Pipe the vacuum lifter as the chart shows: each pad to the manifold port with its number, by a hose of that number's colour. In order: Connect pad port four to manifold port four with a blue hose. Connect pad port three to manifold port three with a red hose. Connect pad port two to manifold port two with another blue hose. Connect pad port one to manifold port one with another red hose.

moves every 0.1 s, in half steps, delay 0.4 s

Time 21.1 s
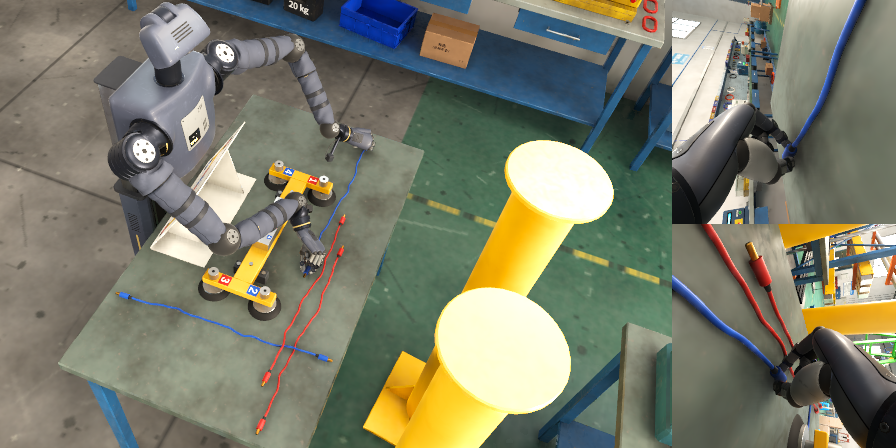C551 R523911528477580444590495456002t513535624i516559625m506544570r490540561l479539556e460850508 L576911676532574560407513534002t512466624i518442626m506456570r490460562l479460556e497817691

R494442499512496497500t503512497i502488496m500500497r499501498e500480456 L488436497494512518500t506483494i501516493m500500497r500499498l500499498
R490430499520496496500t502510497i501491497m500500497r499501498l500501499e497476443 L483432492492518523500t505490497i500510496m500500497r500499498l500499498
R490424499527494495500t502511497i501490497m500501498l500501499 L481432490491522527500t504488496m500499498
R490424499529494495500t502514496i502487496r500501499 L481434488489524529500t503485495i501513495r499499499
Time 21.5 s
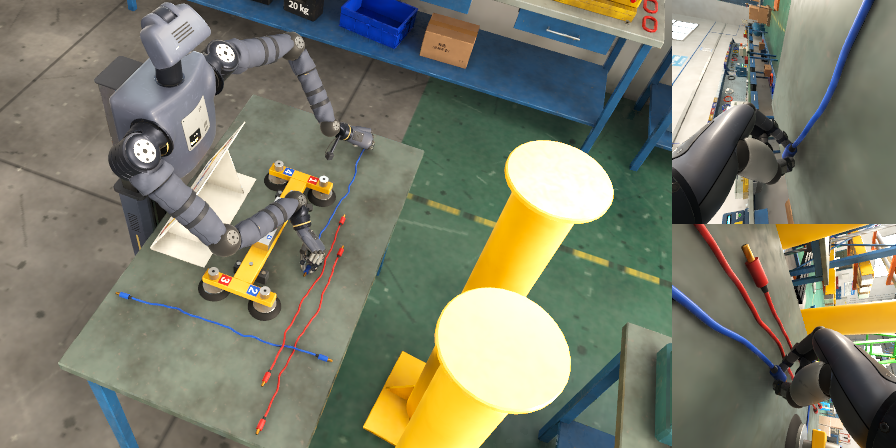C551 R523908529478581445590495457002t513535624i516560625m506544566r491541558l479539553e460849506 L576906676531575558407510536002t512466624i517442626m506456566r490459558l478459553e496813694

R490428499529494495500t503516494i503485494r500502499l500501499 L483436488489524529500t502483494i502515494r499498500
R488434501529494495500t503518493i503482493 L483438488489524529500t502481494i503518493
R486440503528492497500t503520492i503480492 L477442486489524529500t502479493i503520492r500499500
R483446504528492497500t503518494i503483494 L474446481489524529500t502477492i504522491
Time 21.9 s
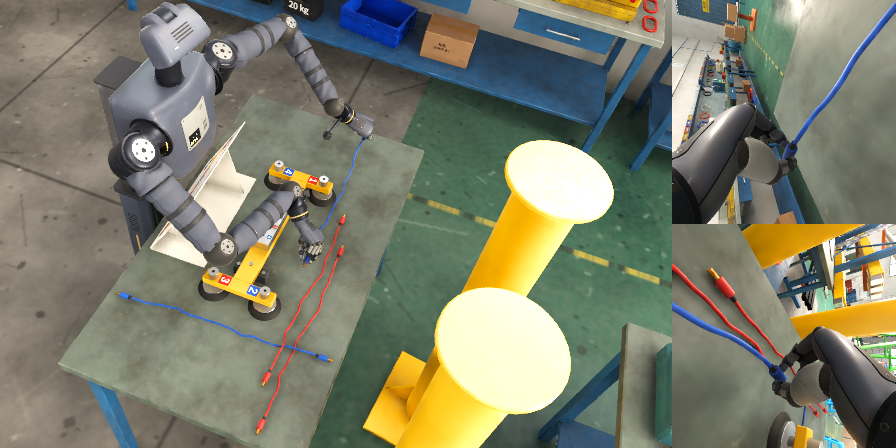C551 R521892529484590460592499460003t514534624i516560625m507545563r490542556l478541551e458845493 L571892674524584549413495550003t515467624i516442625m506455563r490458556l478458551e488802702

R481452506527494495500t502516495i503485495e475492463 L466456477489524529500
R479460508527494495500t501510497i501490497 L461464470489524529500
R477468510529492495500 L457472466491524531500
R475474512529492495500 L452480461491524531500
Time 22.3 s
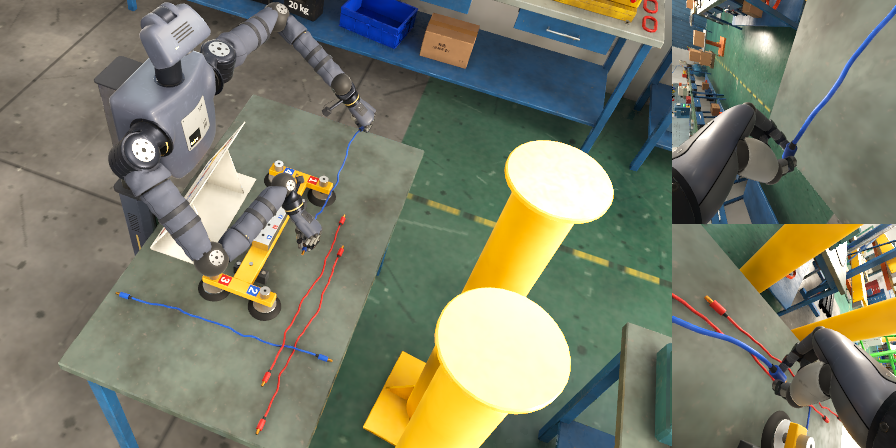C551 R518879531489597479594504466003t514535624i516560625m507545563r490543556l478542551e453843484 L566880670513591539426483565003t514466624i516442625m507455563r490457556l478458551e482797706

R475480512529494495500 L446486457489524529500
R473486513529494495500 L442490456489522529500
R470492515529492495500 L442492454491522531500
R470494517529492495500 L440494452491524531500
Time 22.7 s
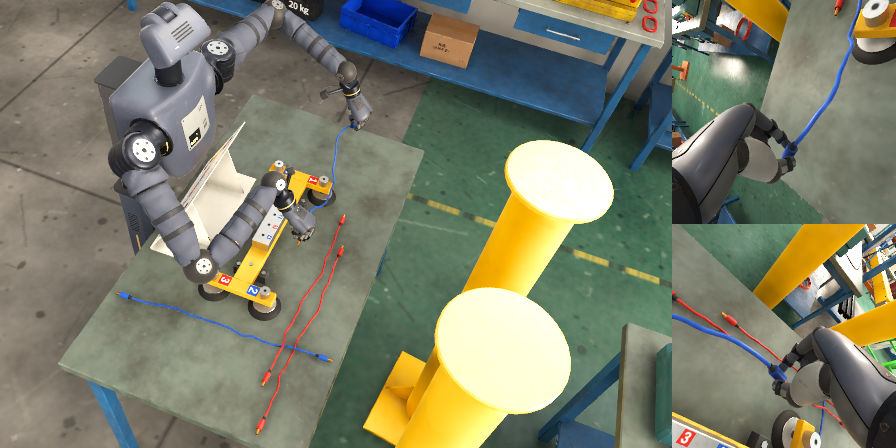C551 R514872534494600499596506472003t514534624i515560625m507545563r490543556l478542551e447843478 L557874663499595531444474578002t513466624i517442626m506455563r490457556l478458551e481796706

R470494517529494495500 L440494454491524529500
R470494517531494495500 L442494454489522529500
R470496517531492493500 L442494452489522529500
R470496517529492493500 L440496452491524529500t505482494i502519492e528498485
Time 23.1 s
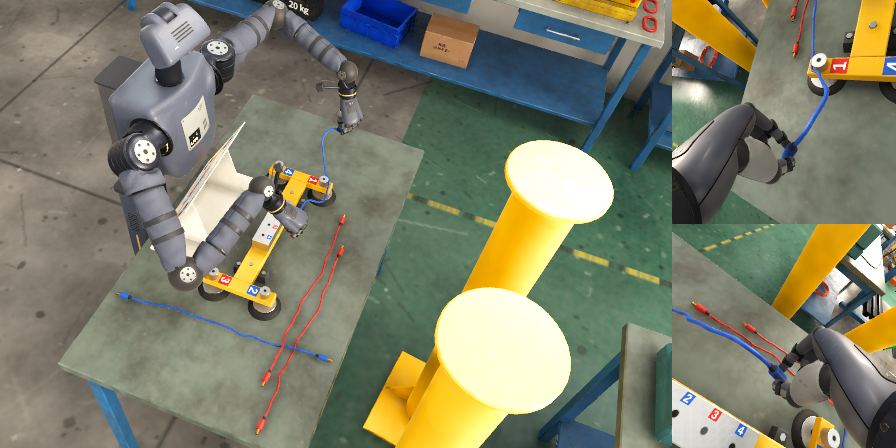C551 R508870537497599517597507477003t514535624i515560625m507545563r490543556l478542551e439845474 L545872654486595526462470587002t513466624i517442626m506455563r490457556l478458551e482796706

R470496517529492495500 L440494452491524529500t504488496i501513495e532498481
R472494515529492495500 L442494452489522529500t503491497i500511496e530500481
R472496515529492495500e450496481 L442496452489522529500
R470496517529494495500t501505499i500497499 L440494454491522529500t501489497i501510496
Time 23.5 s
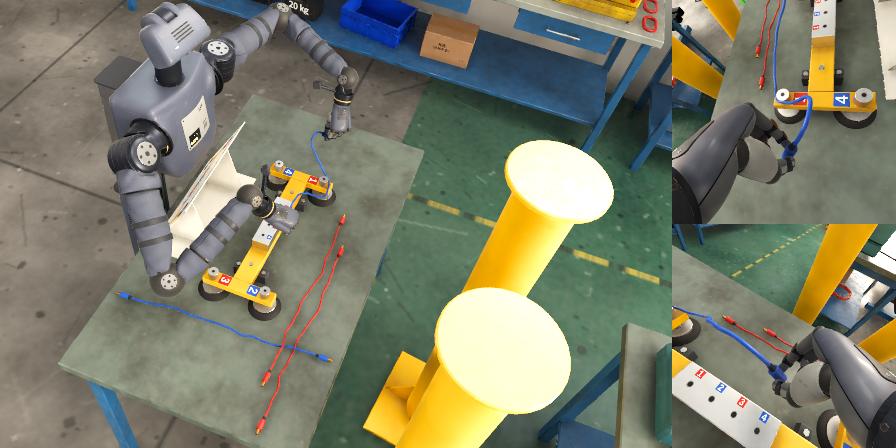C551 R502868542500593538599507484003t514535624i515560626m507545563r490543556l478542551e428848470 L532871644470593523484471594002t513466624i517442626m506455563r490457556l478458551e486797704

R470496517529494495500t502505499i501497499m500500501r500500501l500500501 L440494454491524529500
R470498517529492495500t501498502i500502502m500498512r500497511l501497509 L440496452489524529500
R471506511529492495500t500499502 L441496450489522529500
R472516503529494495500t500501501i500499501 L442498454489522529500
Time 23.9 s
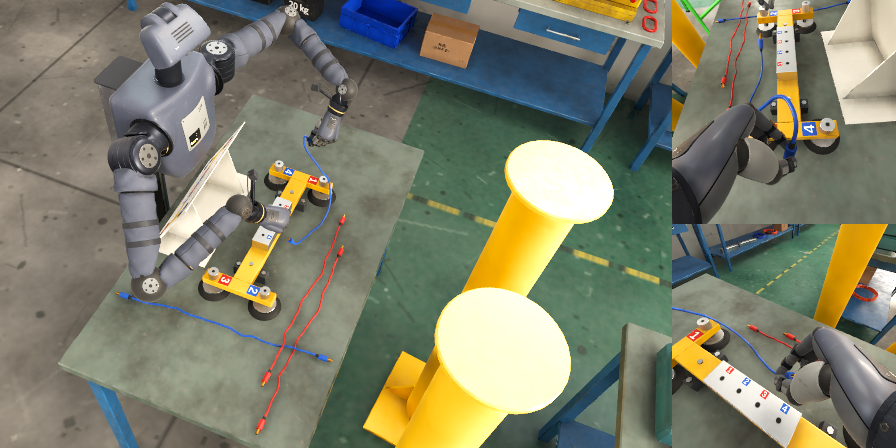C551 R496867546501583556599505491000t514541622i517553623m507545563r490543556l478542551e417848466 L518869634455586523506477597004t515468624i516442625m507455563r490457556l478458551e492796699

R477530490522496496500t500503500i500496500r500500502 L445512466491522527500
R485532485512496497500t500501500 L460520482494516522500
Rt501511496i501490496m500500498r500500498l500501499 L482514494t499489497i502511497
Rt502517494i503485494m500500497r500500497l501500497
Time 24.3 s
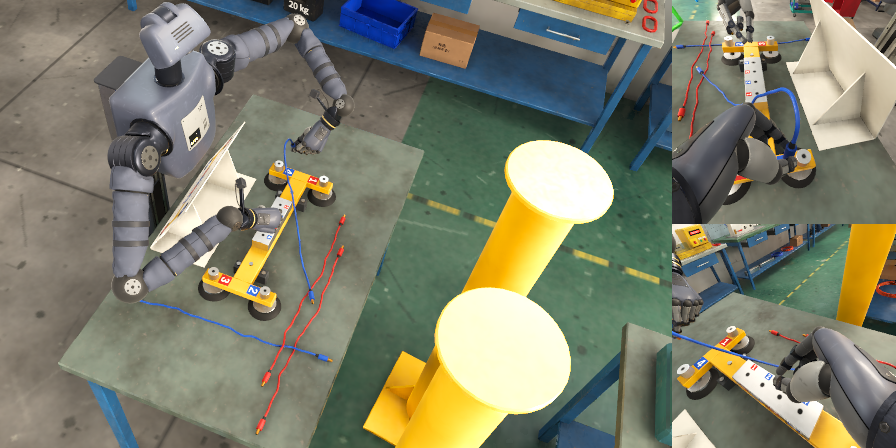C551 R490867550500569572600503497000t515540624i517555625m507543574r490540565l479539559e406846464 L505868623442577527527488595004t515467624i516441625m507455563r490457556l478458551e499799693

Rt501507498i501495498m500500497r500500497l501501497
Rt500504499i500497499m500500497r500500497
Rt500503499m500500497r500500497l500500498
Ri500497499m500500497l500500498
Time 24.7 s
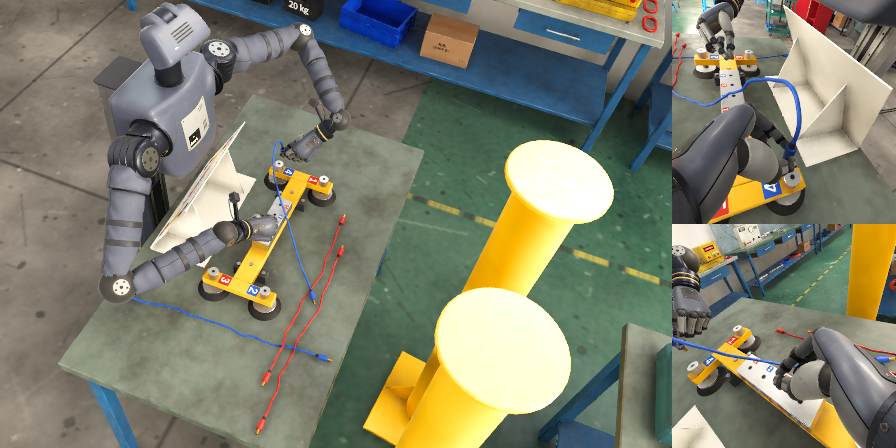C551 R487871548500563578600501500000t515542624i517552625m507543573r490540564l479539558e399843461 L498871620435570530537495593004t514467624i516441626m506455563r490457556l478458551e504803688

Rm500501498r500501498l500501499
hold
Rr500501500
hold
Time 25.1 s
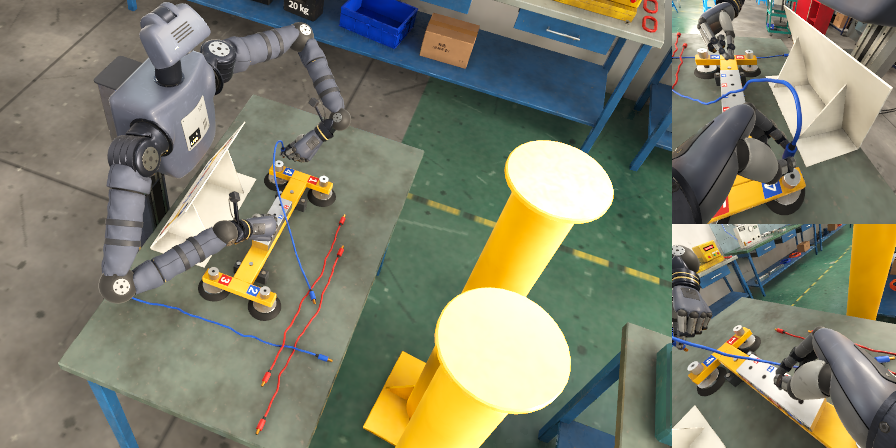C551 R487871548500563578600501500000t514542624i516553626m507543569r490540561l479539555e399843461 L498871620435570530537495593004t513467624i516441626m506455563r490457556l478458551e504803688

hold
hold
Ri501497499
Rt501503498
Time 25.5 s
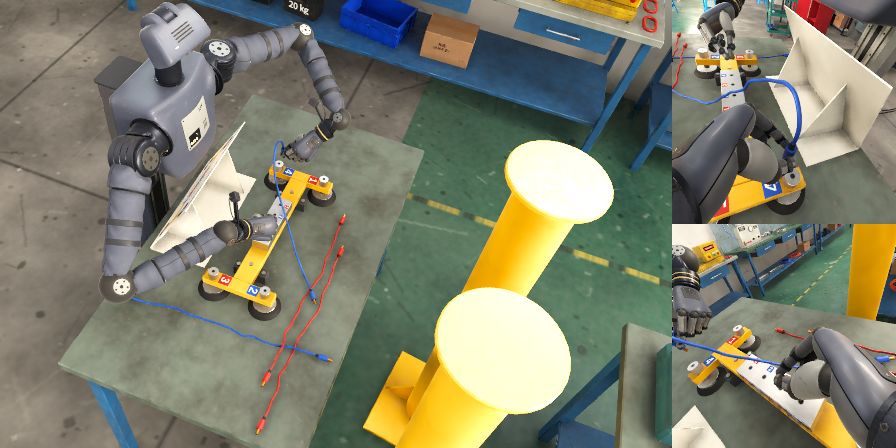C551 R487871548500563578600501500000t514542624i516554626m507544568r490541560l479540555e399843461 L498871620435570530537495593004t513467624i516441626m507455563r490457556l478458551e504803688

hold
hold
hold
hold
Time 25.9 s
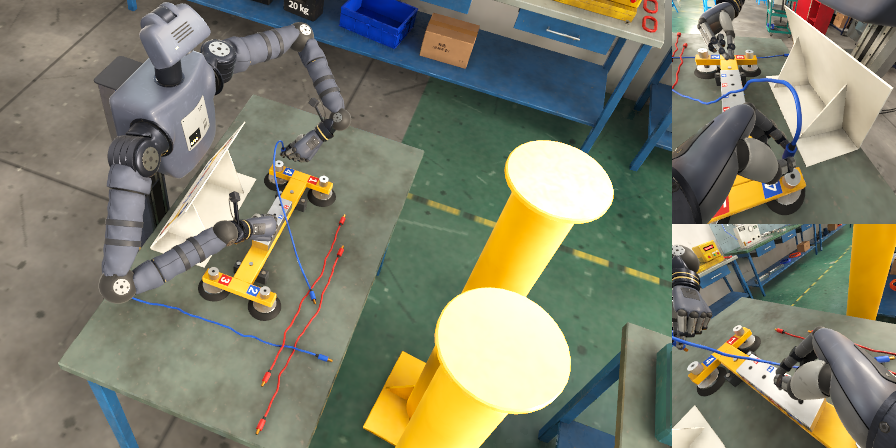C551 R487871548500563578600501500000t514542624i517554626m507544568r490541561l479541555e399843461 L498871620435570530537495593004t513467624i516441626m506455563r490457556l478458551e504803688

hold
hold
hold
hold
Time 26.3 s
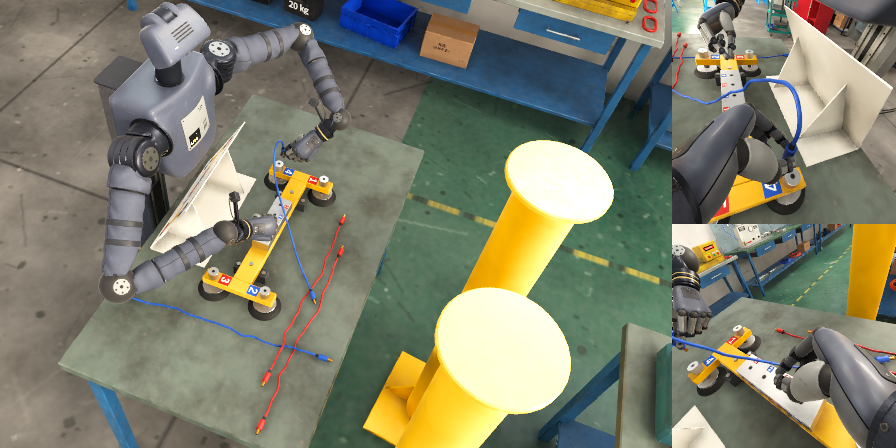C551 R487871548500563578600501500000t515542623i517553626m507544568r490541561l479541555e399843461 L498871620435570530537495593004t513467624i516441626m506455563r490457556l478458551e504803688

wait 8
R507500493492498497500t500502499i500499499m500500501
R516500483484496494500t500495500i499505500m500499503r500500502l500500502
R527498472477492492500t500487501i498511501m500499505l501498503
R533498467471490489500t500486501i498513501m500500505l500498503
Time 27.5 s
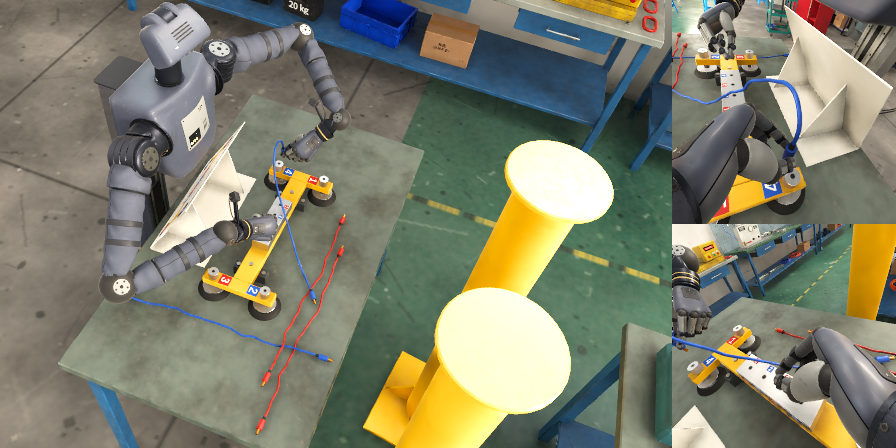C551 R487871548500563578600501500000t515542623i517553626m507544568r490541561l479541555e399843461 L498871620436570530537495593004t513467624i516441626m507455563r490457556l478458551e504803688

R536498463467490487500i499509500m500500502r500500502l500499503
R536500463465490487500m500500501
R536498465465488487500r500500502
R536498465465488487500
